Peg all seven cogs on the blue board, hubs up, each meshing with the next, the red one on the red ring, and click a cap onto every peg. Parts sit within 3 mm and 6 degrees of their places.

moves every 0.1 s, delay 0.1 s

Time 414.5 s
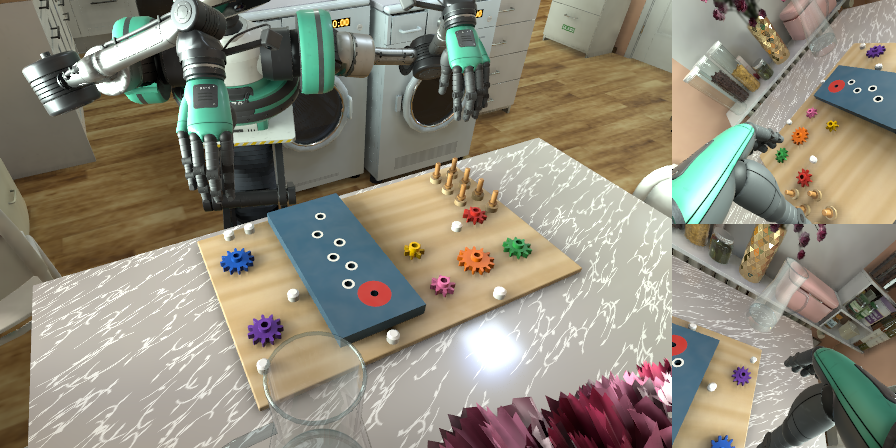C540 R456597400499600500513500401096t515488623i521606624m504606625r487607622l472604602e376582446 L556600468499600500486500599096t515512623i521394624m504394625r487393622l472396602e559610553

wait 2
Li501500500r500511501l500502501
Li502500500m501500500r500542494l502524507
Li502500500m502500500r502563467l506554496
Lr503549448l507560467
Ll504536455
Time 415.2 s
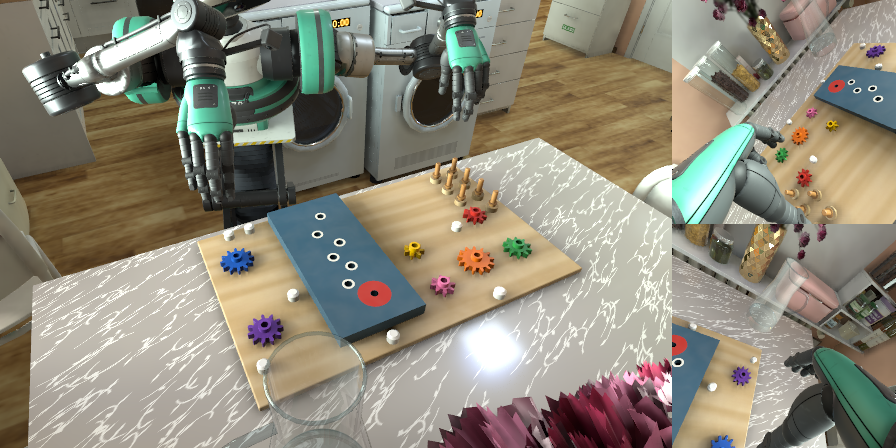C540 R456597400499600500513500401096t515488623i521606624m504606625r487607622l472604602e376582446 L556600468499600500486500599096t515512623i523395624m505394625r489452600l476440604e559610553

Ll501509467
Lr500500496l500499486
Lr500499495l501499494
hold
Ri501500500r500489501l500498501
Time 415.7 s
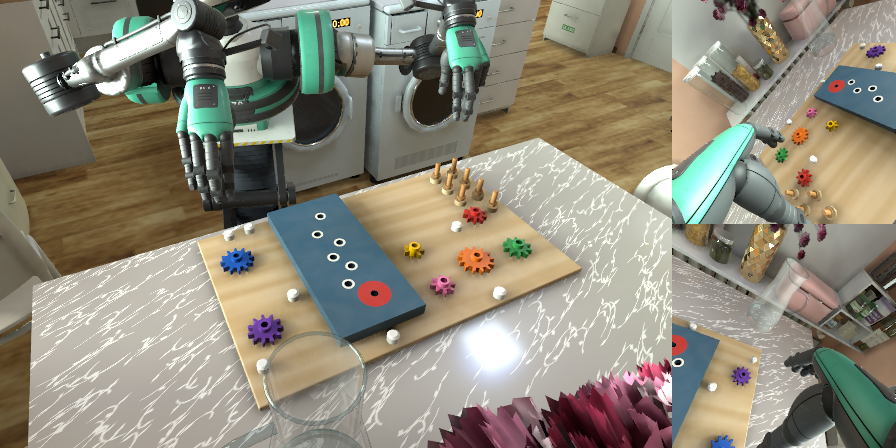C540 R456597400499600500513500401096t515488623i521606624m504606625r487607622l472604602e376582446 L556600468499600500486500599096t515512623i523394624m506394625r490460568l479461560e559610553

Ri502500500m501500500r500458494l502476507
Rm502500500r502437467l506446496
Rm502500500r503452448l507440467
Ri501500500l504464455
Rl501491467
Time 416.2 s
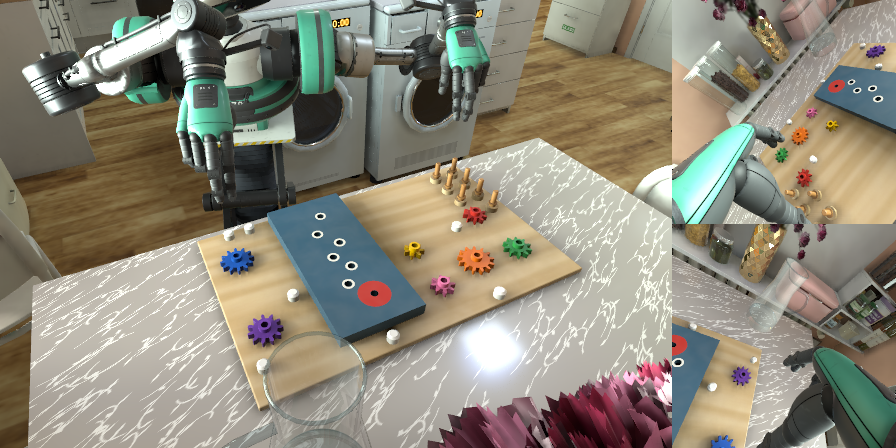C540 R456597400499600500513500401096t515488623i523606624m506606625r490540579l478540584e376582446 L556600468499600500486500599096t515512623i523394624m506394625r490460566l479461559e559610553

Rl500501488
Ri500498501r500500495l501501494 Li500502501
R500499500t500506501i500491501m500494500 L500499500t500494501i500509501m500506500
R500497500t500511501i500486501m500488500 L500497500t500489501i500514501m500512500
Rt500511501i500488500m500488500 Lt500489501i501512500m500512500
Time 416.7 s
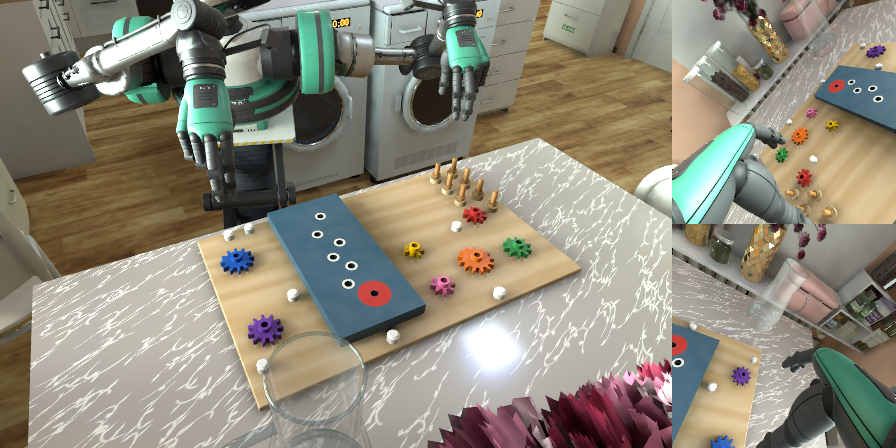C540 R456596400499600500513500401094t515492624i524598626m506602625r490540566l479539560e376582446 L557600468499600500486500599093t515508624i523402626m506398625r490460566l479461559e559610553

Rt500512500i500490500m500488500 Lt500488500i501510500m500512500
Rt500512500i500489500m500488500 Lt500488500i500511500m500512500
Rt500512500i500489500m500488500 Lt500488500i500511500m500512500
Rt500512500i500489500m500488500 Lt500488500i500511500m500512500
Rt500511500i500488500m500488500 Lt500489500i500512500m500512500 B500501501
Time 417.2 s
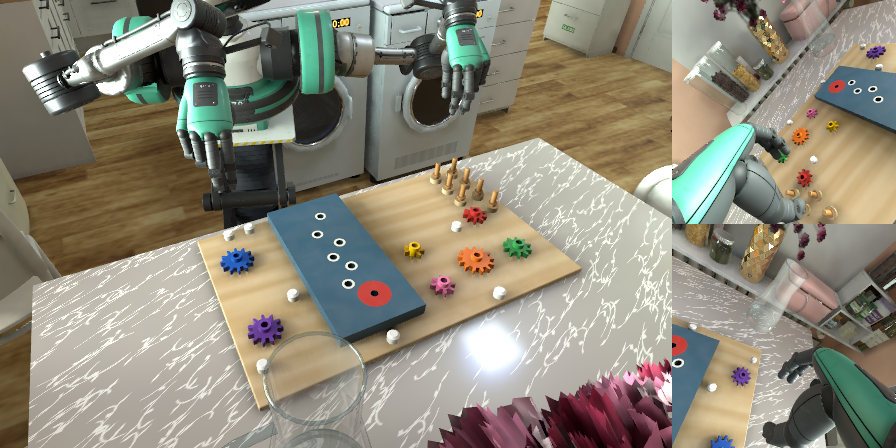C540 R456596400499600500513500401055t515511624i524579626m506582625r490540566l479539559e377581447 L557599468499600500486500599055t515489624i524421626m506418625r490460566l479461559e559610552

Rt500510500i500494500m500488500 Lt500490500i500513500m501512500 B503510507
Rt500509500i500495500m500495500 Lt500491500i500506500m501512500 B508525518
R505500500t500503500m500496500 Lt500490500i500506500m500505500 B512540529
Rt500503500 Lt500501500i500502500 B514548535
Rt501507499i500495499m500494499r500501499l500500499 Lt501491498i499508498m499506498r500500499l500500499 B515549535
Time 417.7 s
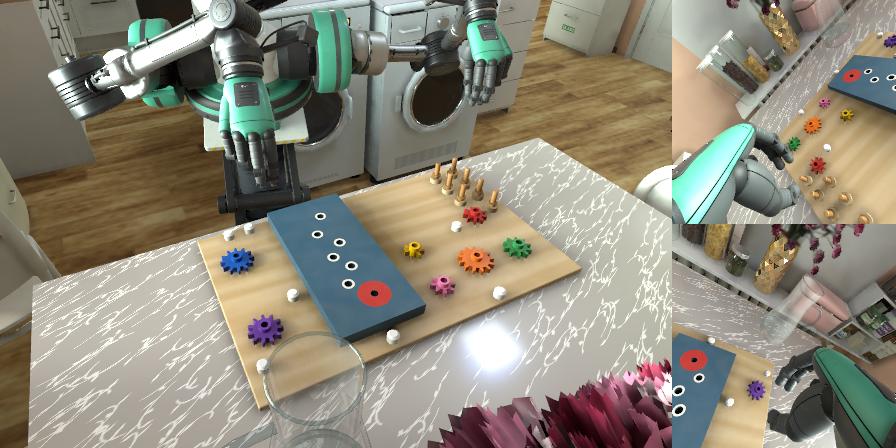C540 R476596400500600500519500402031t515523624i524569626m506569625r490540566l479539559e391581443 L573599474500600500480500598024t515474625i524435626m506434625r490460566l479461559e568609557

Rt500502500i500499500m501500500r500501500l500501500 Lt500497500i500501500m500503500r500499500l499500500 B513542531
Rm500501500 L495496501t500491498i499504499m500504499r500500499l500499500 B509530522
Ri500502500l500500501 Lt499501501i500498501m500499501r500500501l500500501
Lt500501500
Lt500502501
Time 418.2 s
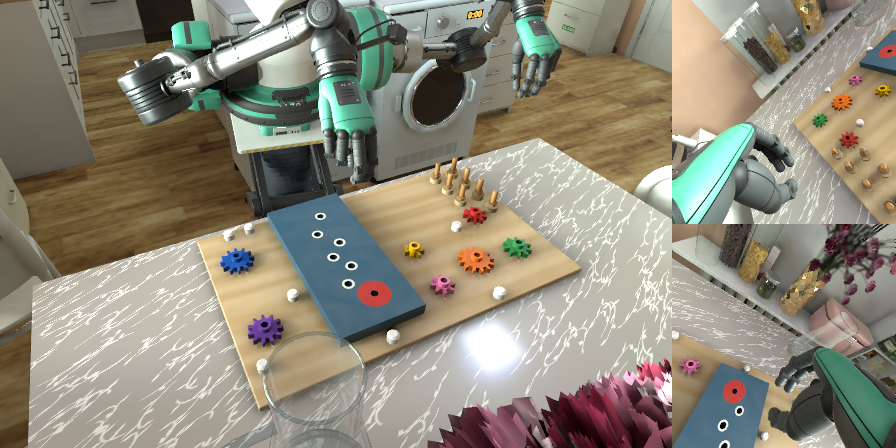C540 R506596402499600500527500404027t515526624i524568625m506568625r490541566l479539560e420581437 L596600483499600500473500596016t515469624i523438625m506437625r490460566l479461560e586610566

hold
hold
hold
hold
hold
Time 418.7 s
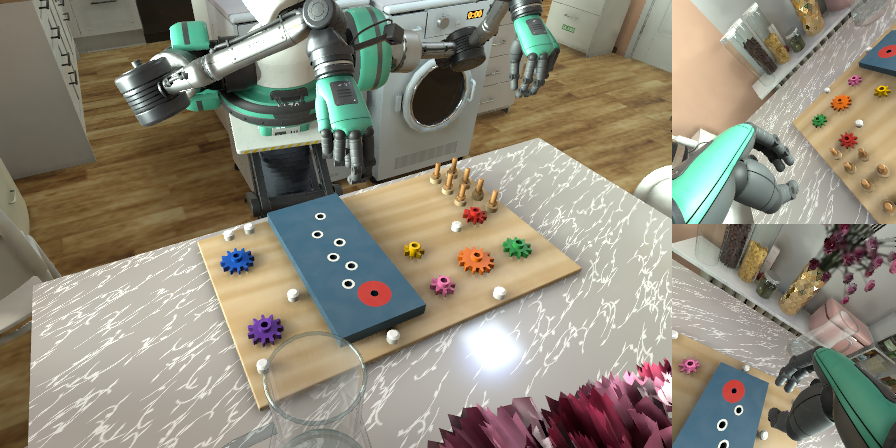C540 R505596401499600500527500404028t515526624i524568625m506568625r490541566l479539560e420581437 L595599483499600500473500596018t515470624i523437626m506437625r490460567l479461560e586609566

hold
hold
hold
hold
L498500499500501500500
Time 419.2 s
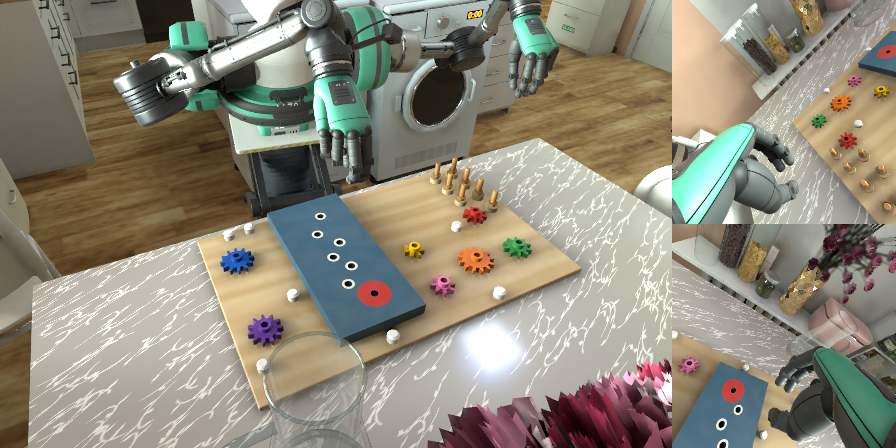C540 R504596401499600500527500404028t515526624i524568625m506568625r490541566l479539560e419581437 L595599483499600500473500596018t515470624i523437626m506437625r490460567l479461560e586609566

L496501497501503500500
L494503494501506499500
L491504491502508499500e503500494
L488505489502511499500e504500490
L486506488502513499500e504499490
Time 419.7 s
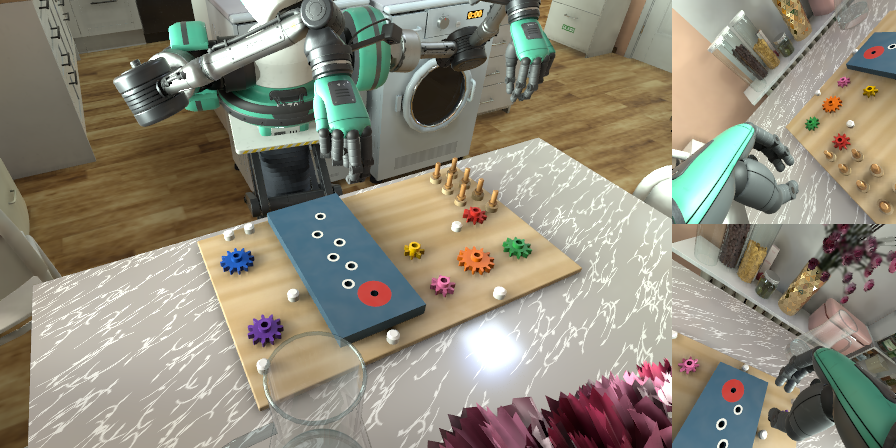C540 R504596401499600500527500404028t515526624i524568625m506568625r490541566l479539560e419581437 L591601480501600502482498598018t515470624i523437626m506437625r490460567l479461560e586609565

L484508487503515498500e504497490
L481508485503516497500e505495488
L479508485503518497500e504494489
L478510486504520497500e505494487
L477509486504521497500e504490488
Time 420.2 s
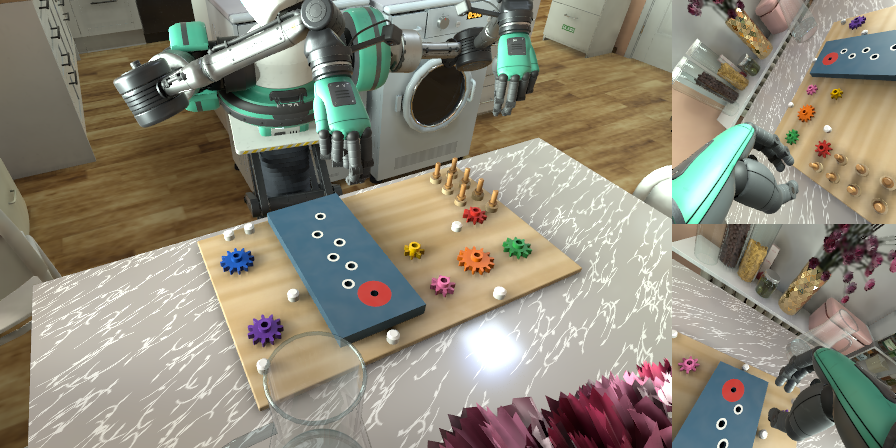C540 R504596401499600500527500404028t515526624i524568625m506568625r490541566l479539560e419582437 L582605473507600507511492599018t515470624i523437626m506437625r490460567l479461560e589607559

L476515488505521497500e504492487
L477510489504522497500e503488490
L477514492505523497500e502488490
L479513494505522497500e502485491
L481515497505522497500e502485492
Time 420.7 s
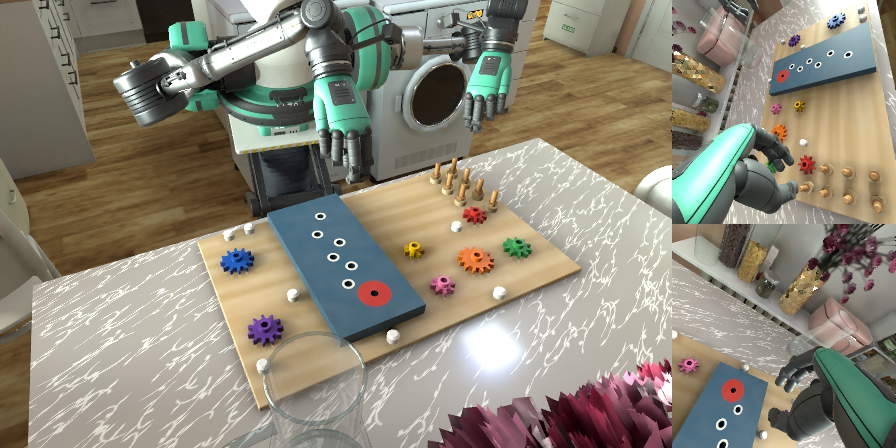C540 R504596401499600500527500404028t515526624i524568625m506568625r490541566l479539560e419581437 L571611467517598511548482586018t515470624i523437626m506437625r490460567l479461560e591601553

L484516499505521497500e501485494
L487515502505520497500e501486495
L491515505506518498500e499489496
L494516508506517499500e499495498
L498516509505515500500e499501500
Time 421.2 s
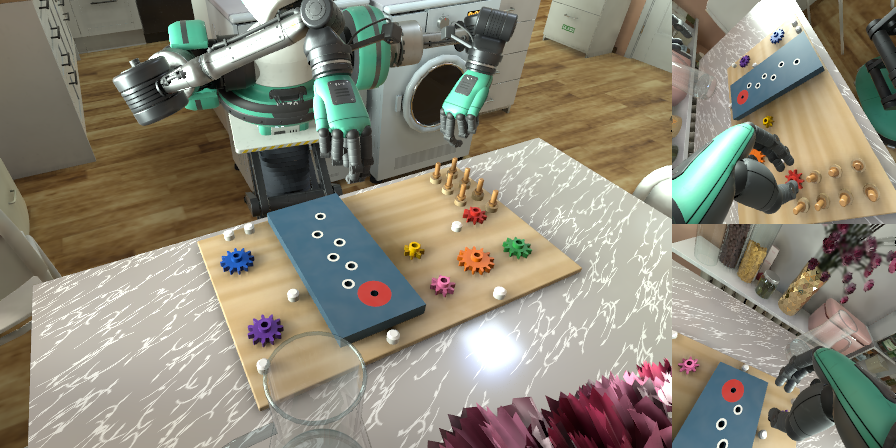C540 R504596401499600500527500404028t515526624i524568625m506568625r490541566l479539560e419581437 L564620468527595514574470561018t515470624i523437626m506437625r490460567l479461560e591593550

L501516512505514501500e501509502
L504515514504512502500e500518503
L506514515503510503500
Re499500500 L507513516502508504500e486445527
Re499500500 L508512517502506505500e481422532
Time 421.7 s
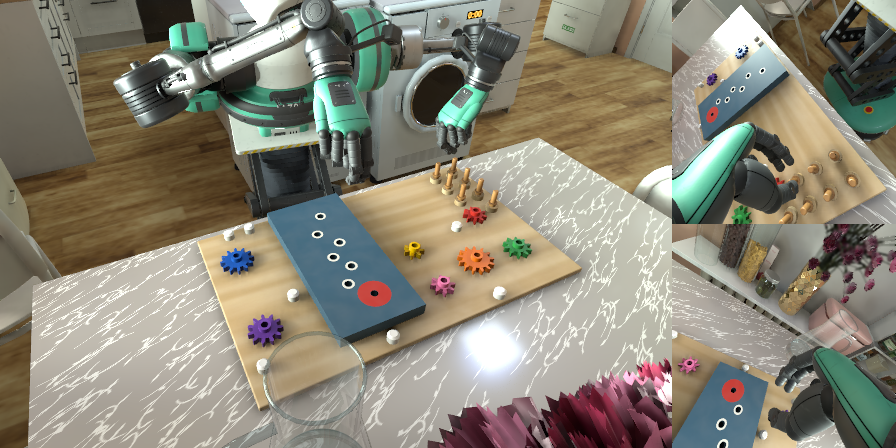C540 R504596401499600500527500404028t515526624i524568625m506568625r490541566l479539560e419582436 L566628474527595514586470540018t515470624i523437626m506437625r490460567l479461560e591599551

Re499501500 L509515522502506506500e476406536
L512518526501506507500
L515519529500506508500
L515517529499504508500
L511513524498502507500
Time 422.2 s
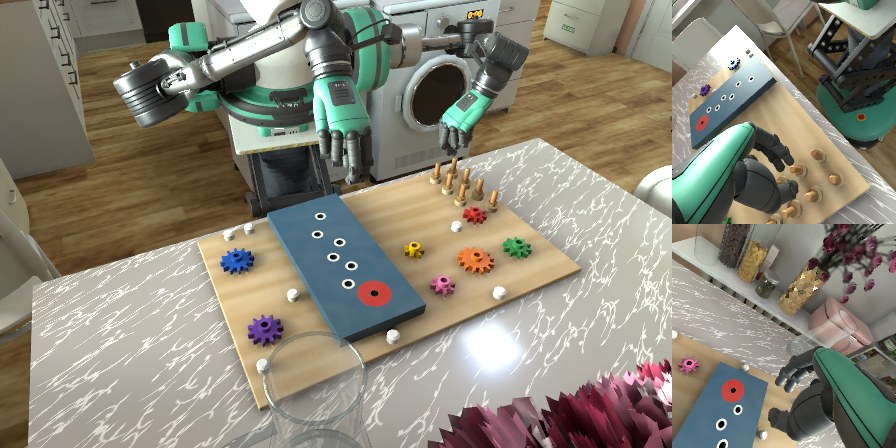C540 R504596401500600500527500404028t515526624i524568625m506568625r490541566l479539560e419582437 L569634483518598512591479534018t515470624i523437626m506437625r490460567l479461560e589600560

L505509516497501507500
L503509513497500507500
L503508511496499506500
L502507510496499505500
L501506509496499504500
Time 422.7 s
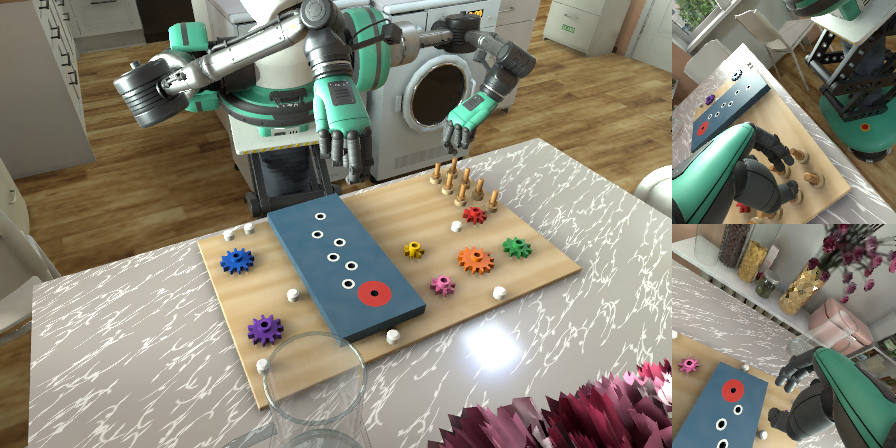C540 R504596401499600500527500404028t515526624i524568625m506568625r490541566l479539560e419582437 L571639490506600505593492535018t515470624i523437626m506437625r490460567l479461560e583601573

L501505507497499504500
L501503505498499504500
L501503504498499503500
hold
hold
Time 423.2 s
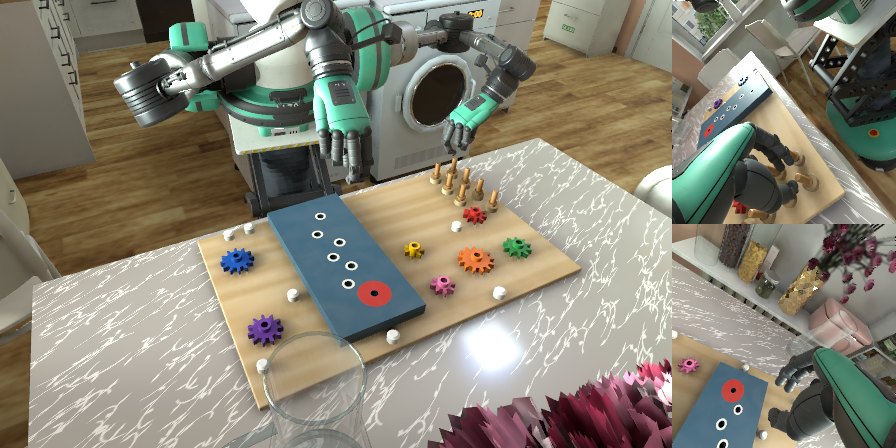C540 R504596401499600500527500404028t515526624i524568625m506568625r490541566l479539560e419582437 L572642493500600501593500536018t515470624i523437626m506437625r490460567l479461560e580602578

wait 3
L499499500
hold
hold
R499500500 L500501500
R496502498500499500500 L500508500e500505499
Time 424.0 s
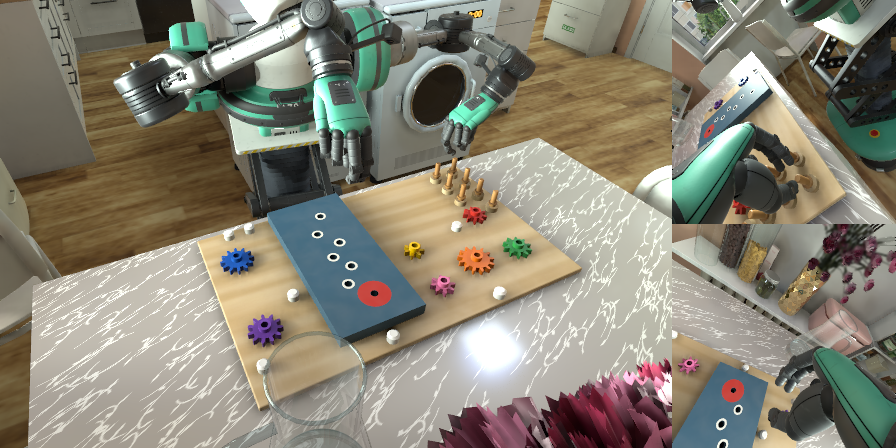C540 R504596401499600500527500404028t515526624i524568625m506568625r490541566l479539560e419582437 L571641493500600500593500536018t515470624i523437626m506437625r490460567l479461560e580603579

R492506494500497500500 L501516500e499510501
R485512489500495500500 L501517501e499507500
R478518483500492500500 L500514501e499507500
R471525478500490500500 L499509500e499506501
R467531476501489500500 L499506500t500497500i500504500m500503500e500506499
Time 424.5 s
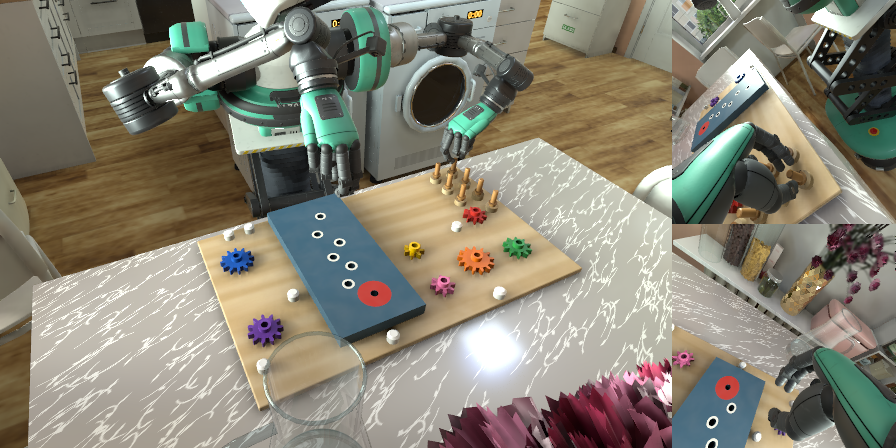C540 R498600397499600499534500406028t515526624i524568625m506568625r490541566l479539560e412585435 L572648493500600501593500536018t515470624i523437626m506437625r490460567l479461560e579606579

R465532475501489499500 L500503500t500495500i500506500m500505500e500505500
R465532474500488499500 L500502500t500495500i500507500m500505500e500504500
R465533474500488500500 Lt500495500i500507500m500505500e501503500
R466534475500489500500 Lt500495500i500507500m500505500
R468533476500490499500 L500500500t500501500m500503500
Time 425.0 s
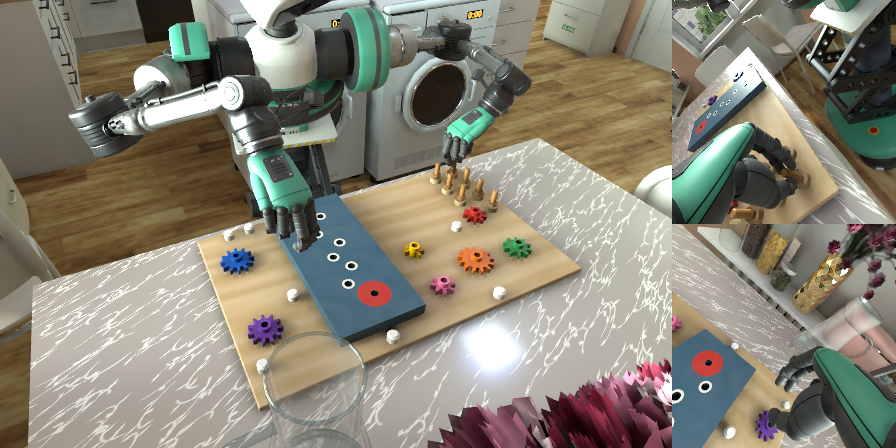C540 R481617384499600500553501415028t515526624i524568625m506568625r490541566l479539560e394598436 L571650493500600501593500536007t515465625i524444626m506442626r490460567l479461560e579608579

R472534479500491499500 Lt500495498i499503498m500502498r500500499l500500499
R479533484500493500500 Lt501489496i499504497m500504497r500500497l501500498
R486533490500495500500 L500499500t501486496l501500497
R492532495 L501494500t502490497r500500497
R497531498e495509504 L500488500t501492498i499503499r500500497l501500497e501505498
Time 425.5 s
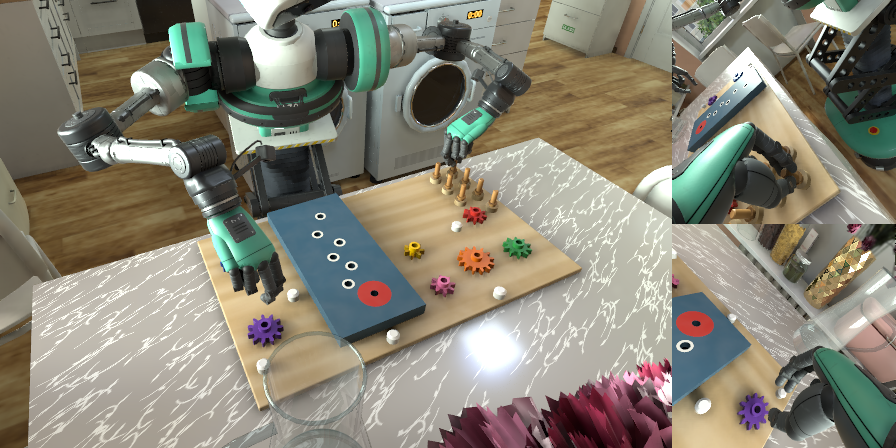C540 R468635374500600501565501424028t515526624i524568625m506568625r490541566l479539560e385607440 L571650493500600501593500536002t515463624i524448625m506443625r490460564l479461558e579608579

R499527500 L500478500m500506498r500500497e501511496
R500522501 L499470500r500500497l500500498e503509493
R500516501 L495469497t501492497m500506497r500500497l500500498
R500508500 L489471493t501490497i499504498l500500498
R500503500 L477481487500499501500t501489496i499505498m499507497r500499498l500499498
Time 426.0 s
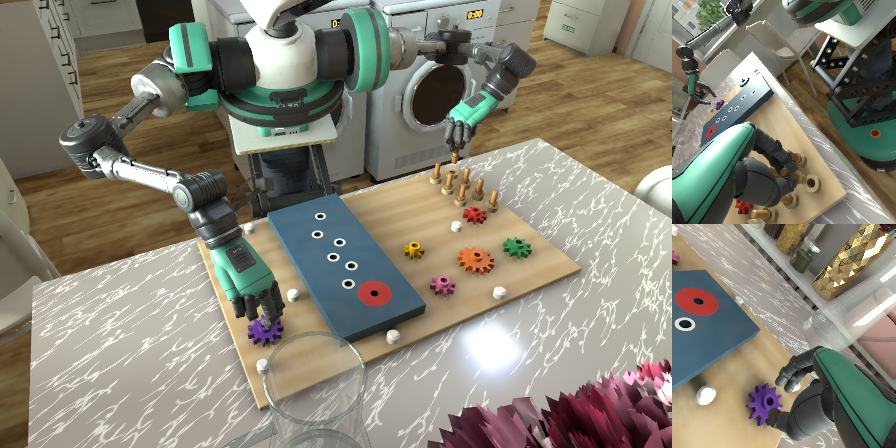C540 R467648373500600501565500424028t515526624i524568625m506568625r490541566l479539560e383611441 L571638492500600500593500536003t515463624i524447626m506443626r491460560l479461554e580611576

L466492480500498501500
L458500476500497501500t502488496i498505498m500508497r499499498l500499499
R500500500 L454504474499497501500r499499499l500499499
L452506473499497501500t501489496m500508496
L452507472499497501500r500499499l500499499
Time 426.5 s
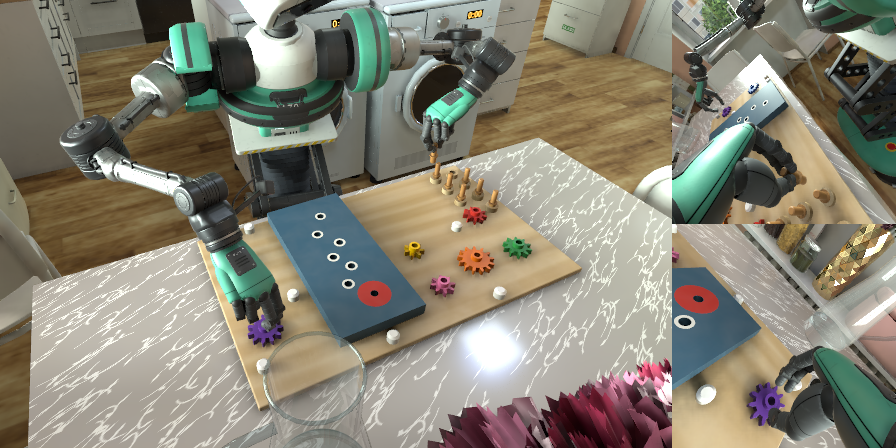C540 R467649373500600500565500424028t515526624i524568625m506568625r490541566l479539560e383611441 L553634482500600501592500540001t516462624i524448625m506443626r490459557l479460552e585608568

L452508472499497501500
L452508473499497501500
L452507473498497501500r500498499
L452507473498497502500
L452506473498497502500
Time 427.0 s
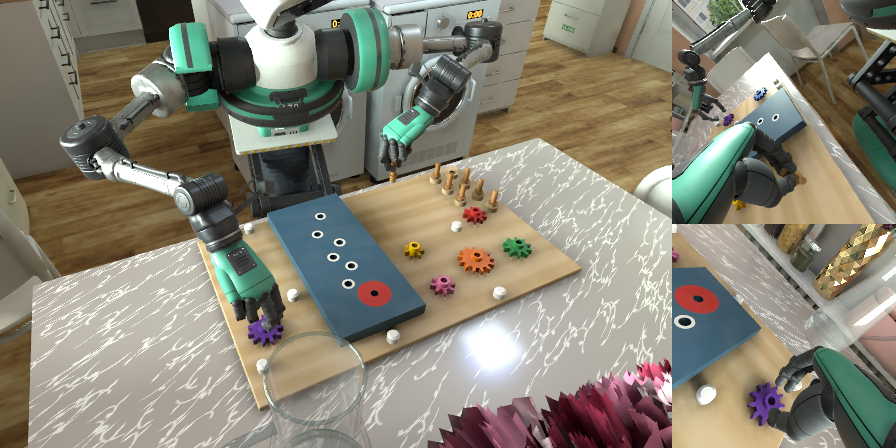C540 R467649373500600500565500424028t515526624i524568625m506568625r490541566l479539560e383611441 L529638468499600500590500544001t515462624i523448625m506443625r490458556l478459551e592598548

L452506472499497501500
L452505472499497501500e492477442
L452504473498497501500e487480444
L454503474498497502500e483483448
L458501476498497502500
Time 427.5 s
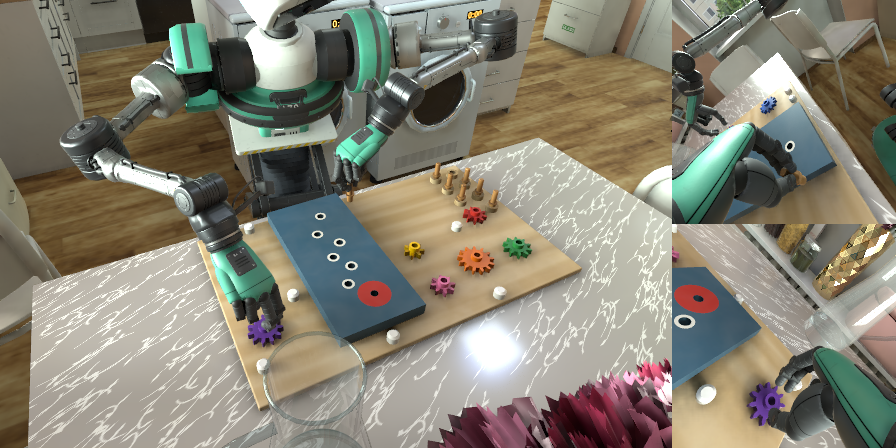C540 R467649373500600500565500424028t515526624i524568625m506568625r490541566l479539560e383612441 L504641453499600500587501549001t515462624i523448625m506443625r490457556l478459551e589585519

L469502482
L480502488499499501500
L491501494
hold
hold
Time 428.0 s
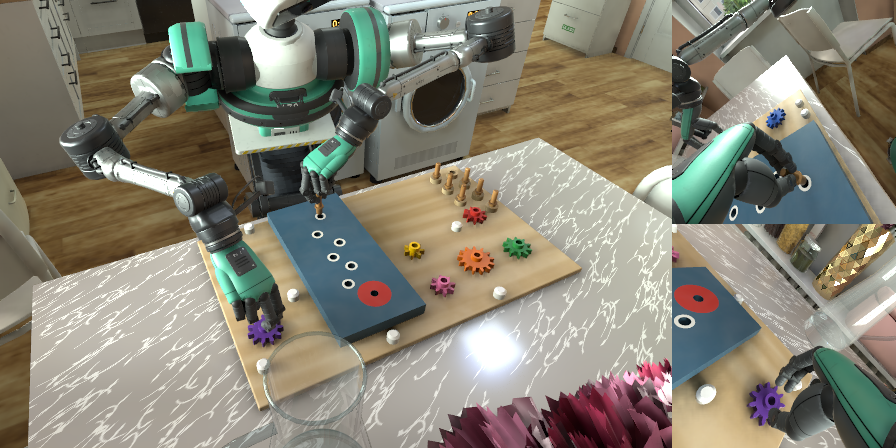C540 R467649373500600500565500424028t515526624i524568625m506568625r490541566l479539560e383611441 L489642445497600499586503552001t515462624i523448625m506443625r490457556l478459551e581579503

hold
Li499504499
hold
hold
hold
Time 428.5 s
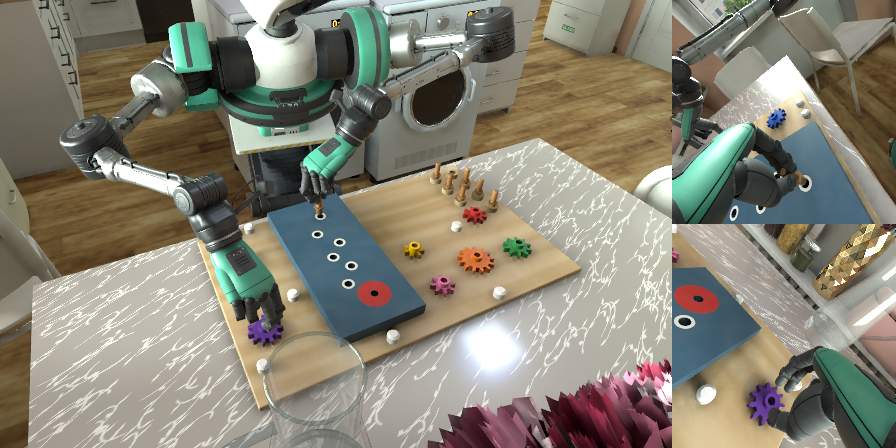C540 R467649373500600500565500424028t515526624i524568625m506568625r490541566l479539560e383611441 L490642445497600498586504552001t516462624i524448625m506443625r490457556l478459551e581579503

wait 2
L501499501
hold
L500500501
hold
R500500500
R500505500 L501501501499499501500
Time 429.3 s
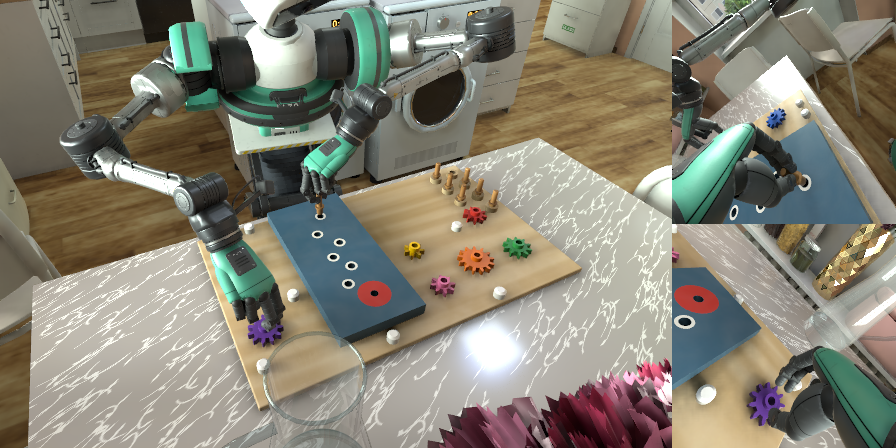C540 R467649373500600500565500424028t515526624i524568625m506568625r490541566l479539560e383611441 L490642445497600498586504552001t516462624i524448626m506443625r490457556l478459551e581579503

R500510500 L502503501498499502500
R500513500 L502503501
R500512500499500500500 L501503500
R500509500 L500503500t500489496m500509495
R500506500t500503500i500497500m500497500 L500503500
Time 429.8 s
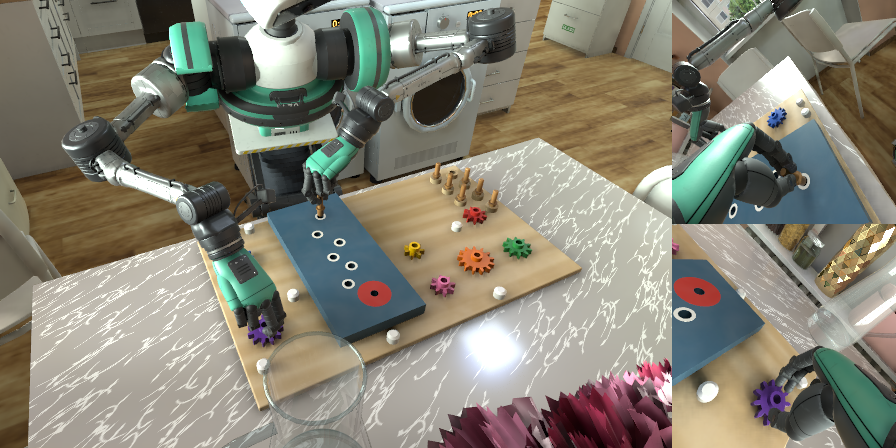C540 R467654373500600500565500424028t515526624i524568625m506568625r490541566l479539560e383613442 L490643445495600496585506552001t516462624i524448626m506443625r490457556l478459551e582580505

R500504500t500506500i500495500m500495500 L500502501
Ri500495500m500495500 L500503501m499508496
R500501500t500505500i500495500m500495500 L500503500e497494499
Rt500505500i500495500m500495500 L500503500e497492499
Rt500500499i500495500m500499500
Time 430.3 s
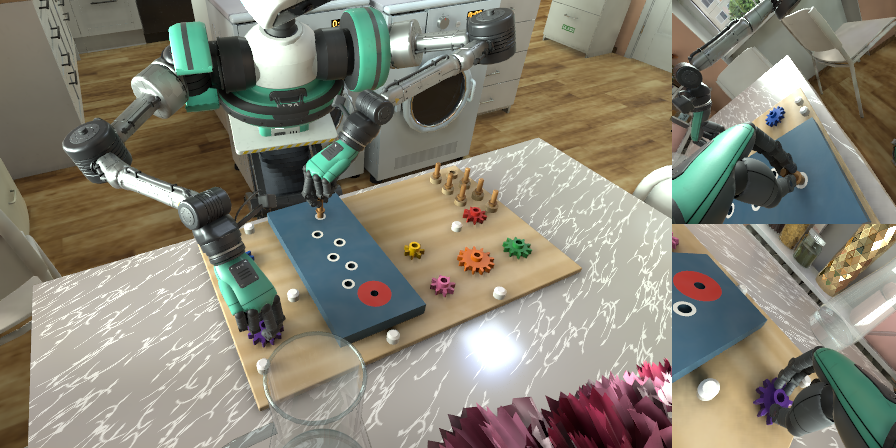C540 R467656373500600499565500424017t515531625i524563625m506563626r490541566l479539560e383614442 L490645445495600496585506552002t515462624i524448625m506443625r490457556l478459551e582580504

Rt500505498i499498499m500498498l500500499
Rt501510497i499497499m500496498r500500497l500500498
Rt501511497l501500497
Ri500496499r500500497
Rt501510497i499496498r500500497l501501497
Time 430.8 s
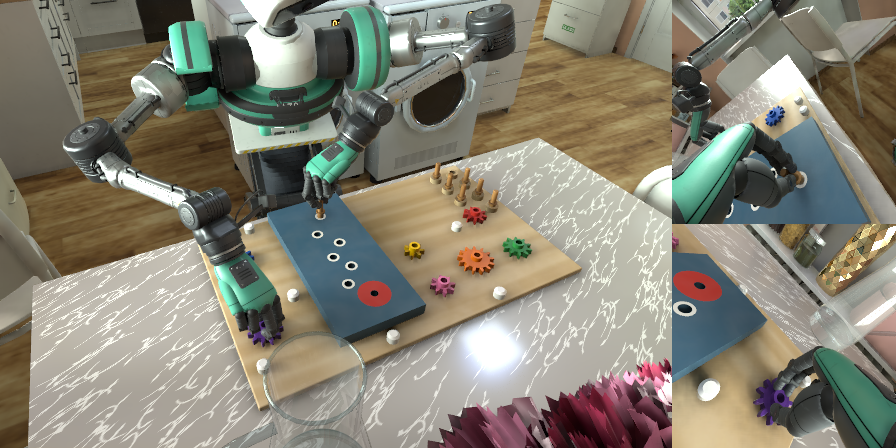C540 R467656373500600500565500424015t515532624i524561626m506561625r490541564l479539558e383614442 L490645445495600496585506552001t515462624i524448625m506443625r490457556l478459551e581579504

R500499500m500495498 L500500500
R500494500r500500497l500500498 L500505500
R500487501500499500500r500500497l500500498 L500509501t500491497i500502499m500507497
R502476507500498500500 L500508501t500497499i500501500m500502499
R504468515500496500500t500509498r500501497l500501498 L500504501t500501500i500499500m500499500
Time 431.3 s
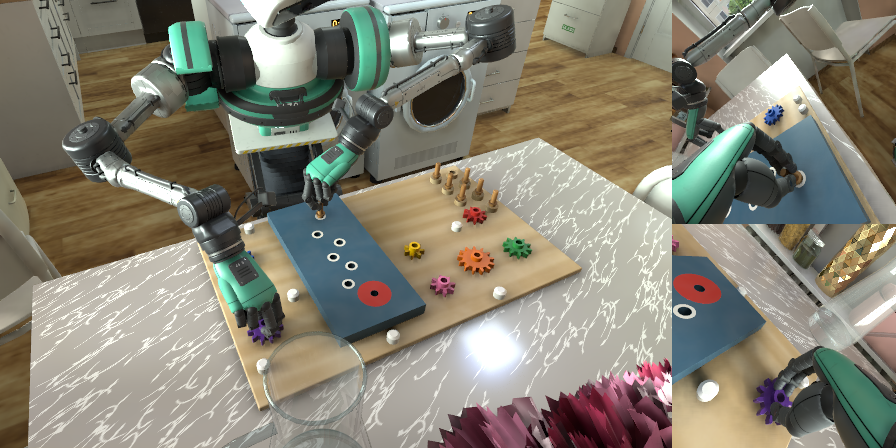C540 R467654373500600500566500425014t515532624i523562625m506561625r491540560l479540554e383613442 L490647445495600496585506552002t515462624i524448625m506443625r490457556l478459551e581579504

R509465529500491500500 L500501500t500501500i499499500m500499500
R513470541501487500500 Lt500502500i500498500m500499500
R515480549501484500500t500511497i499494499m500494498r499501499l500501499e491493503 L500495500t500502500i500497500m500498500
R516491553501483500500t500512496i499494498e491496503 L500488500t500506500i500492500m500495499r500501501l500501501
R516497554501483500500r499501499l500501499e493499503 L501483501t500506500i500490499m500494499r500501502l501503503
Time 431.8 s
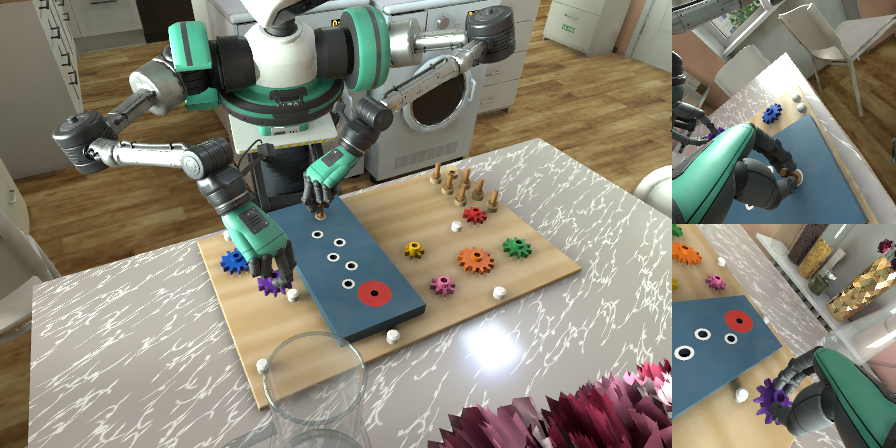C540 R472639389500600500578500437014t515532624i523561625m506561625r490542557l479541552e379609443 L490648445495600496585506552007t515465624i524446626m506440626r490457556l478459551e581579503

R517499554501483500500m500494497r500501499 L505484503t500504500i500493500m500497500r500502506l501502505
R517499554500483500500 L516489506500499500500r500501504
R517500555501483500500 L528496512500497499500r500501507l500500502
R517500555501483500500 L540500517501495499500r500501505l500499503
R517500554501483500500 L548500520501494499500r500501503
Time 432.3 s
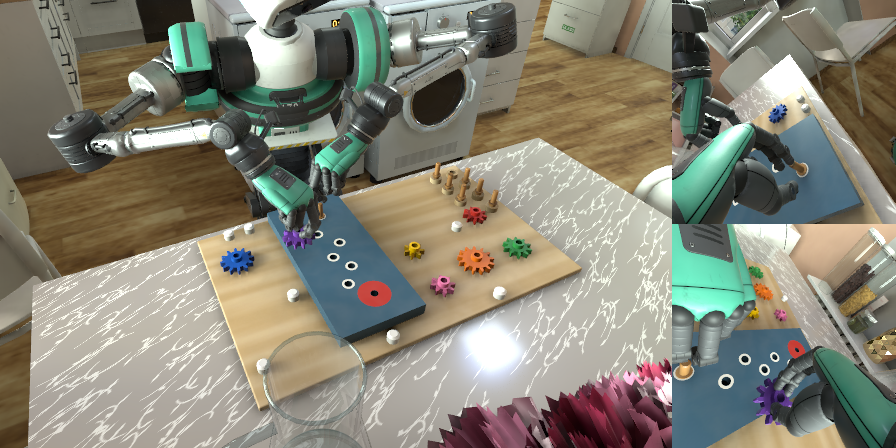C540 R481639417500600499593500463014t515532624i523561625m506561625r490543556l478542551e378609444 L497642448495600496584506554019t515470624i524436625m506436625r490459562l479461556e585580512

R516500552501483500500e509500495 L552501522501494499500r500500501l500500502
R514500548501485500500 L552501523501494499500r500500501l500500501
R510500536501489500500 L552501522502494499500l500500501
R507500523501493500500 L552501522502494498500
R503500510 L552501522502494498500
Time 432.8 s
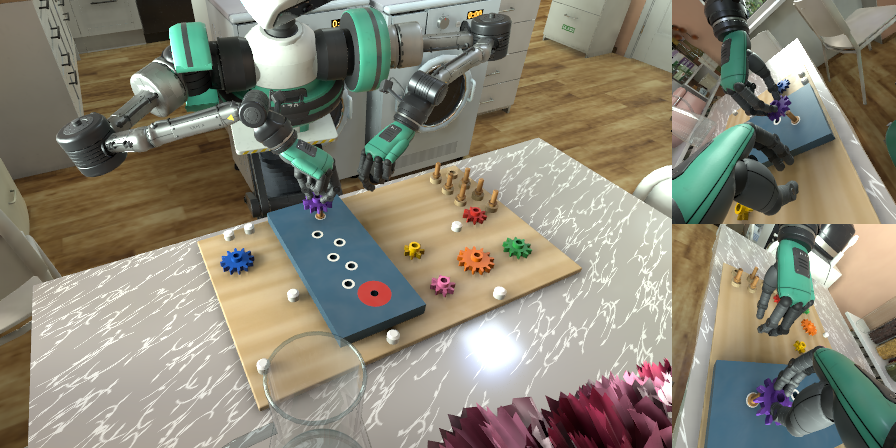C540 R488639442500600500599500490014t515532624i523561625m506561625r490543556l478542551e382610442 L523642459496600497578505563019t515471624i524436625m506436625r490460566l478460559e592595543

R501500503 L553501522502494498500l501501501e487531546
L553501522502494498500e484527539
R500500500500499500500 L553501522502494498500e483523535
L553501522502494498500e483521530
R500500500500500500500 L554501522502494499500e484515525
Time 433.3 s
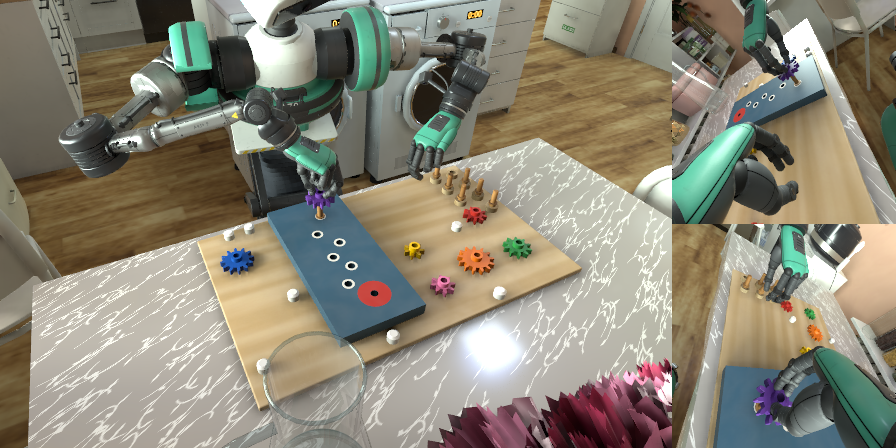C540 R489639445500600500600500493014t515532624i523561625m506561625r490543556l478542551e383610441 L550643471498600498570503571019t515471624i524436625m506436625r490460566l479461560e585611567

L552501521502495499500
L548500520502495498500
L536500515502496498500
L523500510501497499500
L512499504
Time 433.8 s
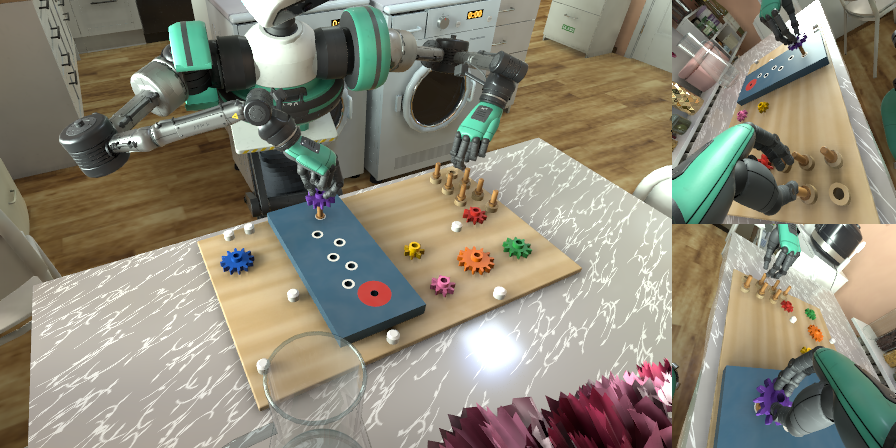C540 R489639445500600500600500493014t515532624i523561625m506561625r490543556l478542551e383610441 L574643481499600500564501577019t515471624i524436625m506436625r490460566l479461560e578618576

hold
hold
hold
R500501500499500501500 L500505500
R500503501498500501500 L499511500
